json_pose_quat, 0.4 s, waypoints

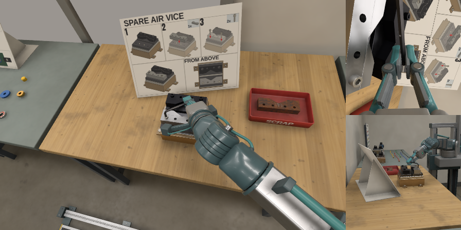R 708 -521 139, 45 -75 -49, 27 -41 87, 4. Base. Camera 610 -181 638, 23 -48 -84, -96 -24 -12
{"arm": {"position": [0.708, -0.521, 0.139], "rotation": [0.487, 0.830, 0.240, 0.129], "gripper": 0.004}, "base": [0.000, 0.000, 0.000]}

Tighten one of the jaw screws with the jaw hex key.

{"arm": {"position": [0.698, -0.507, 0.138], "rotation": [0.490, 0.849, 0.173, 0.096], "gripper": 0.000}, "base": [0.001, 0.000, 0.000]}
